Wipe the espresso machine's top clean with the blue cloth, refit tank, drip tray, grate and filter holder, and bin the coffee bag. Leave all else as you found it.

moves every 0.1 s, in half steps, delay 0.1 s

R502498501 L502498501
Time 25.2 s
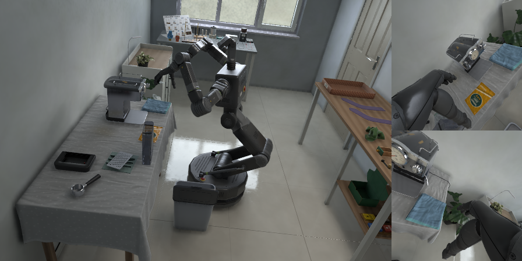C532 R484706789500600500406500535096t515488623i521606624m504606625r487607622l472604602e534665855 L469685682500600500594500465096t515512623i521394624m504394625r487393622l472396602e525693632

R514498515
R533498539
R552498564 L503496503
R566500580
R570500585
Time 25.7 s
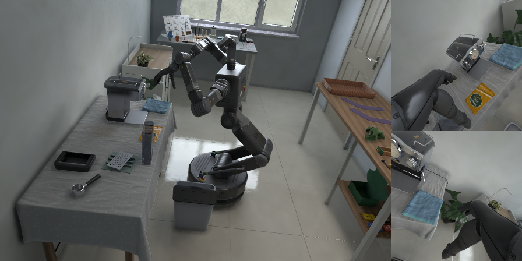C532 R493706800500600500406500535096t515488623i521606624m504606625r487607622l472604602e543667866 L469685682500600500594500465096t515512623i521394624m504394625r487393622l472396602e525693632

R572498586
R570498585
R570500585
R572500586
R571498588e619534554
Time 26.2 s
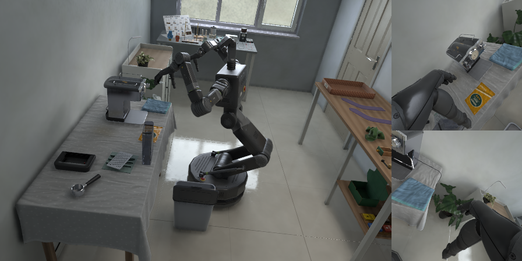C532 R511706823500600500406500535096t515488623i521606624m504606625r487607622l472604602e568674885 L469685682500600500594500465096t515512623i521394624m504394625r487393622l472396602e525693632

R571498588e626536541
R571500588e631542530
R570500585
R570500585
R569500587
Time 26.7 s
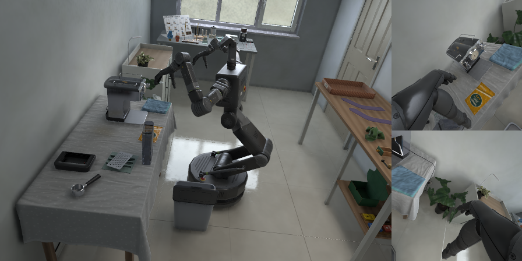C532 R530706846500600500406500535096t515488623i521606624m504606625r487607622l472604602e603686893 L469685682500600500594500465096t515512623i521394624m504394625r487393622l472396602e525693632

R569500589
R568500587
R568500585
R559500573e581542467
R546500558e554534472
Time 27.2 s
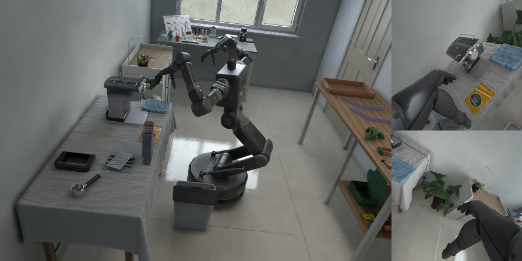C532 R548706869500600500406500535096t515488623i521606624m504606625r487607622l472604602e633699885 L469685682500600500594500465096t515512623i521394624m504394625r487393622l472396602e525693632

R526500536
R509498516
hold
R498500499
hold
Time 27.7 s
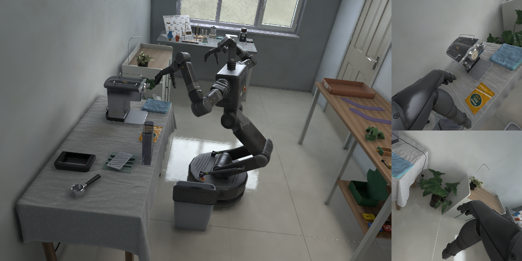C532 R552706873500600500406500535096t515488623i521606624m504606625r487607622l472604602e637702883 L469685682500600500594500465096t515512623i521394624m504394625r487393622l472396602e525693632

hold
hold
R496498501
hold
hold
R499500502
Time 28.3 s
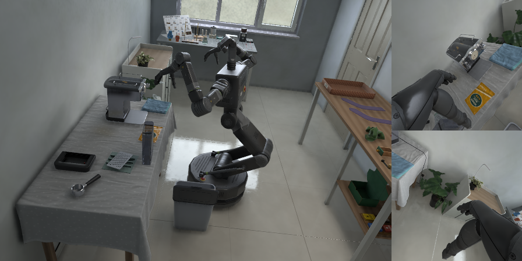C532 R551706873500600500406500535096t515488623i521606624m504606625r487607622l472604602e637701883 L469685682500600500594500465096t515512623i521394624m504394625r487393622l472396602e525693632

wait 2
R496500501499500502500
R494500498499500504500
R492500493496498505500
R489500488494496506500
R486500485491496508500
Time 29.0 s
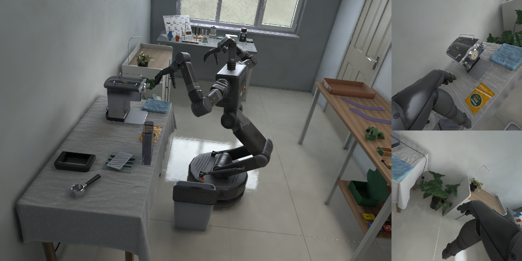C532 R550706872497600498406498534096t515488623i521606624m504606625r487607622l472604602e637702883 L469685682500600500594500465096t515512623i521394624m504394625r487393622l472396602e525693632

R481500481489496509500
R481500475485494512500
R479498468483494513500
R479496461478494514500
R480496455471492516500
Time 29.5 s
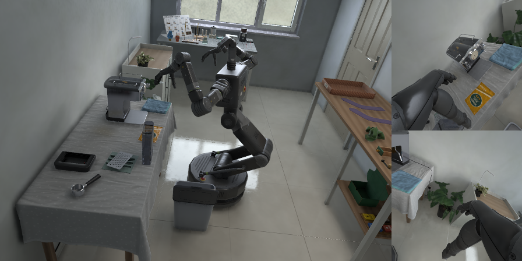C532 R545706863487598483405492530096t515488623i521606624m504606625r487607622l472604602e639703882 L469685682500600500594500465096t515512623i521394624m504394625r487393622l472396602e525693632

R485494446463492515500e523500482
R488490441455494514500e525496481
R494484439451496513500e526494479
R497478442448498510500e525496481
R498470444444500508500e526490479
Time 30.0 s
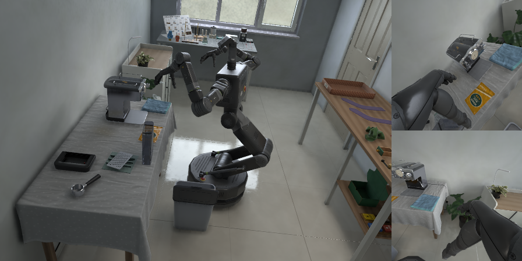C532 R542702846478580445404493528096t515488623i521606624m504606625r487607622l472604602e645702877 L469685682500600500594500465096t515512623i521394624m504394625r487393622l472396602e525693632

R498462451440502509500e529488476
R497454459436506508500e532486475
R494446468432510506500e527482476
R489442482430516506500e528478474
R487438495427520503500e528476474
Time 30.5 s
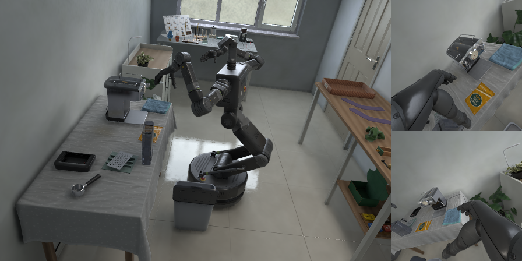C532 R541687834468534412407506536096t515488623i521606624m504606625r487607622l472604602e653697871 L469685682500600500594500465096t515512623i521394624m504394625r487393622l472396602e525693632

R485438514426524500500e526472473
R481442531424530499500e527466469
R479450550423536497500e526462467
R477462566422540494500e519458469
R479474580422544492500e517456470
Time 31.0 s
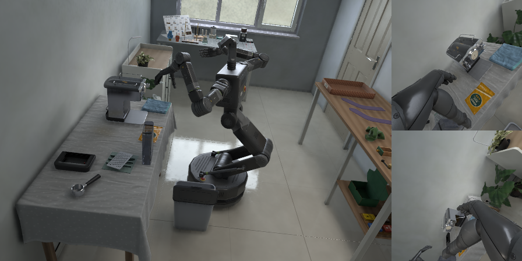C532 R535671844442475422420538547096t515488623i521606624m504606625r487607622l472604602e659688863 L469685682500600500594500465096t515512623i521394624m504394625r487393622l472396602e525693632

R482484591423546490500e514456473
R489492594427544492500e508462477
R494494593430542495500e503472484
R499492589433540498500e501482490
R504492582436534501500e499490496
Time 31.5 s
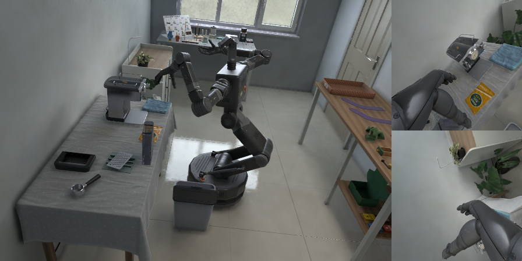C532 R532667870419445479441572537096t515488623i521606624m504606625r487607622l472604602e661679858 L469685682500600500594500465096t515512623i521394624m504394625r487393622l472396602e525693632

R508496575436530501500e500498500
R510502565436528501500e499502504
R510512556435526499500e499502504
R511520548435522499500e499502504
R511528536436518497500e499502504
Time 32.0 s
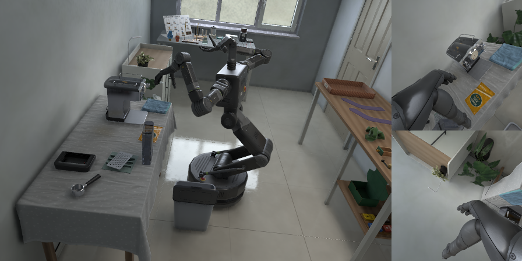C532 R535669889420450533447585503096t515488623i521606624m504606625r487607622l472604602e661679859 L469685682500600500594500465096t515512623i521394624m504394625r487393622l472396602e525693632

R511534523435516492500e499502504
R509540510436512491500e497500503
R508542496438510489500e496500505
R508540484439506487500
R510538472439502487500
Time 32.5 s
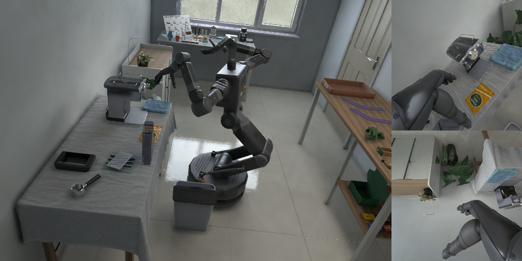C532 R538681891422486561454579459096t515488623i521606624m504606625r487607622l472604602e660679860 L469685682500600500594500465096t515512623i521394624m504394625r487393622l472396602e525693632

R509534461437500487500
R509534455429500484500
R510538453416506480500
R510538463415516477500e480508529
R511534480424524476500e475518536
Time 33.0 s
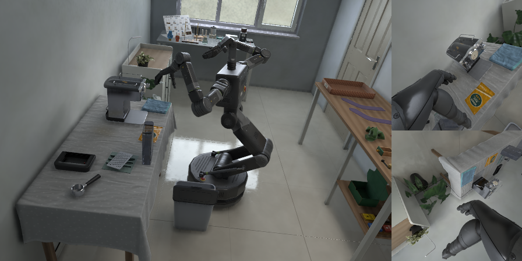C532 R542693880428540556460542419096t515488623i521606624m504606625r487607622l472604602e657680864 L469685682500600500594500465096t515512623i521394624m504394625r487393622l472396602e525693632

R509530492434526477500e473518535
R507526498443528476500e472514533
R507522498449528476500e473512529 L499500502
R507520498455526476500e474512527
R507516498460526476500e474512525
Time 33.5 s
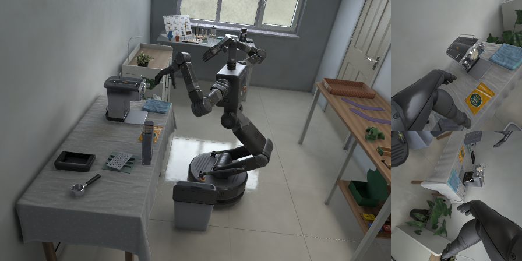C532 R545701877454580539445509417096t515488623i521606624m504606625r487607622l472604602e650684872 L469685682500600500594500465096t515512623i521394624m504394625r487393622l472396602e525693632

R507514498462524476500e475510523
R506512496465524478500e476510521
R506508496470522477500e478510520
R506508496474520478500e480506516
R503506497475520481500e482510515
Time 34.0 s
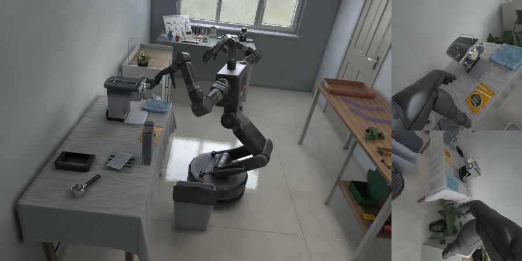C532 R549705875479596519429499429096t515488623i521606624m504606625r487607622l472604602e644687878 L469685682500600500594500465096t515512623i521394624m504394625r487393622l472396602e525693632

R503504497479518482500
R503504497481516483500
R503502497484514486500e483508511
R501500498487510487500
R501500498491508490500
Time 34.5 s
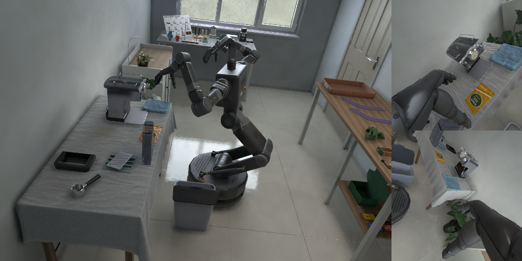C532 R550706874495600504420499440096t515488623i521606624m504606625r487607622l472604602e639689881 L469685682500600500594500465096t515512623i521394624m504394625r487393622l472396602e525693632

R500502500492508493500
R500500500494506494500
R500500500
hold
hold
hold
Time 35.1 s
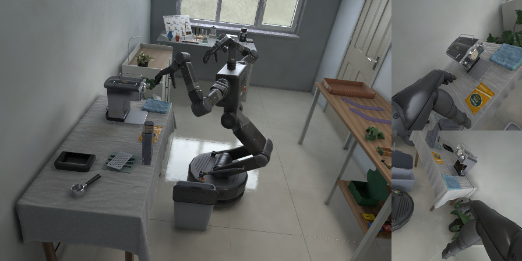C532 R551707873500600500417500444096t515488623i521606624m504606625r487607622l472604602e639689881 L469685682500600500594500465096t515512623i521394624m504394625r487393622l472396602e525693632

B500499497
B500497487
B499493473
B498489458
B497486446
B497484437
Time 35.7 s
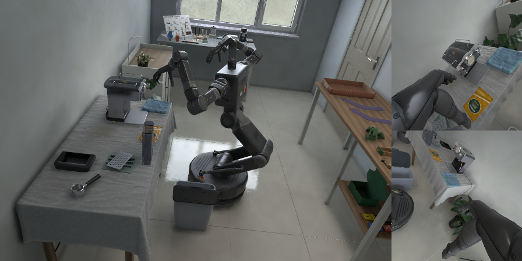C532 R561706878500600500413500450096t515488623i521606624m504606625r487607622l472604602e649689880 L465686693500600500591500458096t515512623i521394624m504394625r487393622l472396602e517693639

B497482432
B497482429
B497483432
B497484437
B497485444
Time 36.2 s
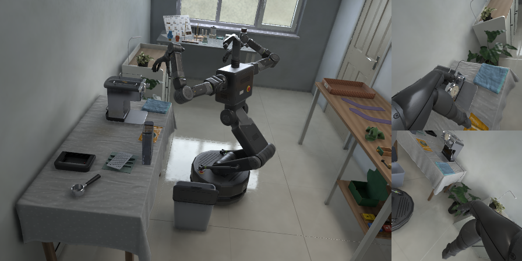C532 R602707890500600500403500476096t515488623i521606624m504606625r487607622l472604602e690689865 L459685739500600500575500434096t515512623i521394624m504394625r487393622l472396602e493693675

B498488455
R498498499 B499492469
B499496484
hold
hold
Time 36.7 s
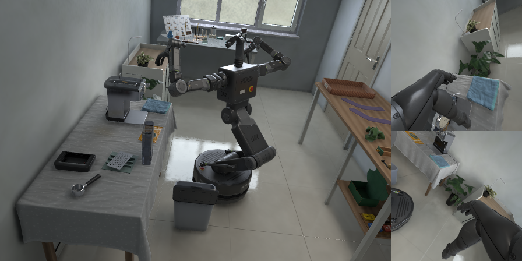C532 R622707891500600500401500488096t515488623i521606624m504606625r487607622l472604602e703689857 L461685759500600500567500425096t515512623i521394624m504394625r487393622l472396602e487693688

hold
hold
hold
L494524511500492500500t500497501i500503501m500503500r500503500l500502501
L487554519500484500500t500492501i500508501m500509500r500509500l500506503
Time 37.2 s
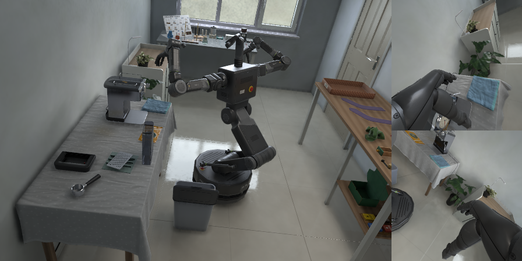C532 R621706890500600500401500488096t515488623i521606624m504606625r487607622l472604602e703689857 L460686758500600500567500426096t515512623i521394624m504394625r487393622l472396602e487695688

L481576525500476500500t500488501i500511501m500512500r500512500l500508504
L477586530500472500500t500488500i500512500m500512500r500512500
L476590532500470500500t500495501i500502500m500501500r500505500l501505502
L476590532500470500500t501479500i500510501m500506500r500504500l501505502
L478592533500470500500t500498500i500500499m500501500
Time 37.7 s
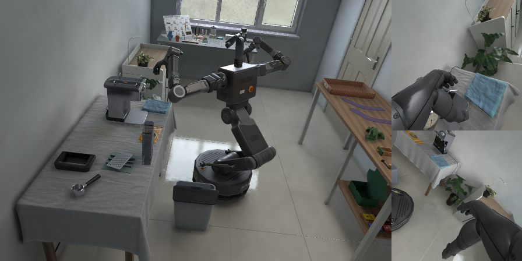C532 R621706890500600500401500488096t515488623i521606624m504606625r487607622l472604602e703689857 L455707766500600500583500444076t515498625i521407626m504406625r488408622l472405607e486706689

L479590531500472500500t500485499i500508500m500506500
L479590531500472500500t499508499i500498499m500501500r500501500l500501501
L476592532500470500500i500499500m500501500
L476590532499470502500e489396509
L477588530499470502500e485366533
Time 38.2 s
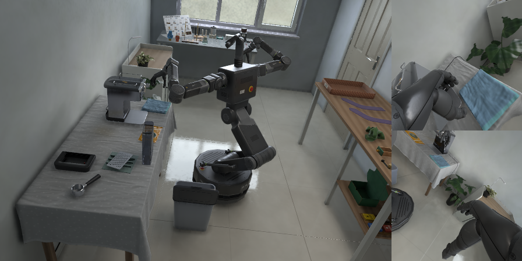C532 R621706890500600500401500488096t515488623i521606624m504606625r487607622l472604602e703689857 L449732774501600500595499469068t515494624i521411625m504411625r488410622l473409609e486694690

L479588531502470501500
L479584531502472501500
L483570526500478500500
L487552519500484500500
L492528510502490501500
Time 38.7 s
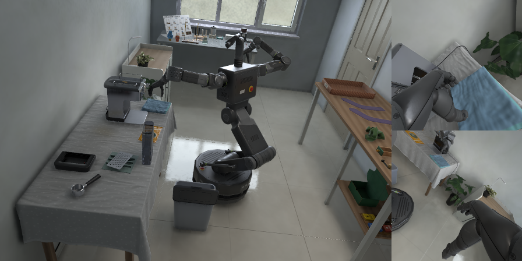C532 R621707891500600500401500488096t515488623i521606624m504606625r487607622l472604602e703689857 L444754781500600499600500492070t515496624i521411625m504411625r488410622l473410609e478674708

L496510505
L497500501502498501500
hold
L500500500
hold
hold
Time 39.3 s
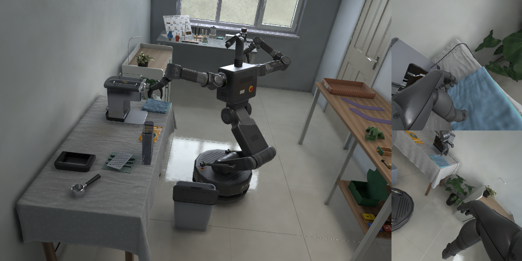C532 R621706890500600500401500488096t515488623i521606624m504606625r487607622l472604602e703689857 L443757782500600500600500496070t515496624i521411625m504411625r488410622l473410609e478674710

hold
L499520491
L500542483
L498554480
L498552482
L499542491
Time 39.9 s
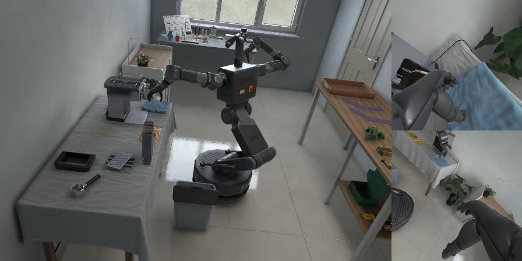C532 R621706890500600500401500488096t515488623i521606624m504606625r487607622l472604602e703689857 L443764779500600500600500495070t515496624i521411625m504411625r488410622l473410609e477677709

L501534496
L500528500
L500524500
L500514500
hold
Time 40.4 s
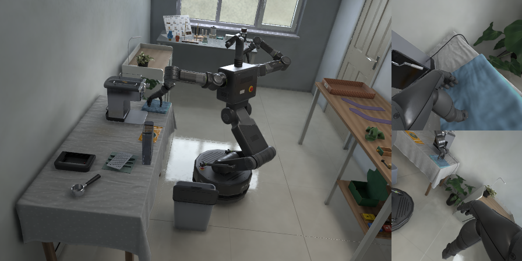C532 R621706890500600500401500488096t515488623i521606624m504606625r487607622l472604602e703689857 L443774778500600500600500495070t515496624i521411625m504411625r488410622l473410609e475680713

hold
hold
hold
hold
L498498499
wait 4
L500502500
L500504500
L500506500
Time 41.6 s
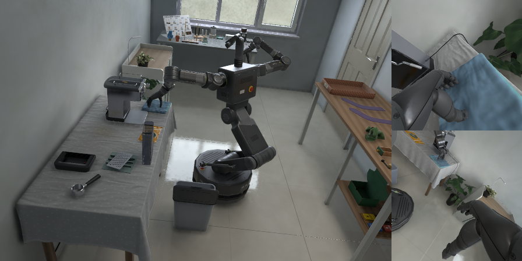C532 R621706890500600500401500488096t515488623i521606624m504606625r487607622l472604602e703689857 L443775778500600500600500495070t515496624i521411625m504411625r488410622l473410609e475680713

hold
hold
L500502500t501496500i500503500m500503500r500503500l499502500
L500504500t500494500i500505500m500505500r500505500l499504500
L500506500r500505500l500503500
